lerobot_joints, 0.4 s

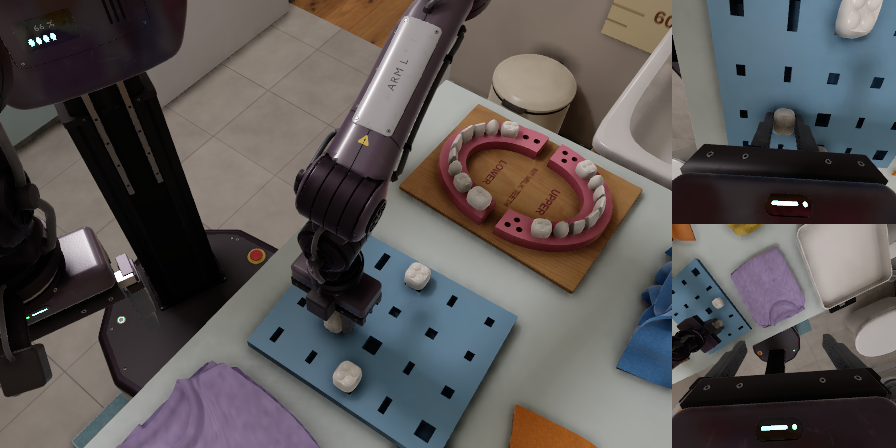R joints 134 21 -123 93 -74 39 155, 488 -133 332, 1 1 -100, 1 -100 -1, 110. L joints 84 36 -108 96 -68 -7 86, 444 141 38, 0 0 -100, 89 45 0, 29. Torso joints 790. Base. Camera 788 -42 831, -50 27 -82, 49 87 -1
{"right_j1.pos": 133.8, "right_j2.pos": 21.0, "right_j3.pos": -123.3, "right_j4.pos": 93.3, "right_j5.pos": -73.7, "right_j6.pos": 39.4, "right_j7.pos": 155.4, "right_grip.pos": 100, "left_j1.pos": 83.5, "left_j2.pos": 36.0, "left_j3.pos": -108.4, "left_j4.pos": 96.0, "left_j5.pos": -67.9, "left_j6.pos": -6.7, "left_j7.pos": 85.9, "left_grip.pos": 27, "t1.pos": 789.8, "forward.pos": 0.0, "left.pos": 0.0, "turn_left.pos": 0.0}

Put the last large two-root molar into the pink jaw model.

{"right_j1.pos": 133.9, "right_j2.pos": 21.1, "right_j3.pos": -123.2, "right_j4.pos": 93.4, "right_j5.pos": -73.7, "right_j6.pos": 39.4, "right_j7.pos": 155.4, "right_grip.pos": 100, "left_j1.pos": 83.9, "left_j2.pos": 36.1, "left_j3.pos": -108.1, "left_j4.pos": 96.2, "left_j5.pos": -68.5, "left_j6.pos": -6.3, "left_j7.pos": 86.1, "left_grip.pos": 0, "t1.pos": 789.8, "forward.pos": 0.0, "left.pos": 0.0, "turn_left.pos": 0.0}
